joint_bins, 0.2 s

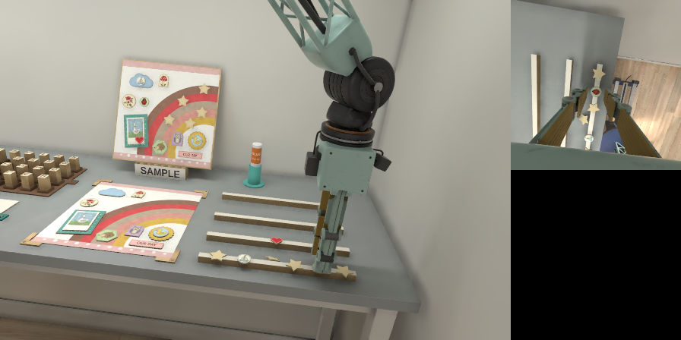R joints 67 50 85 0 46 24, 378 -818 55, 0 1 -100, -100 2 0, 44. Torso joints 121. Camera -198 -687 464, 92 3 -39, 6 -99 8

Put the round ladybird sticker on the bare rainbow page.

128 128 128 128 128 128 64 128
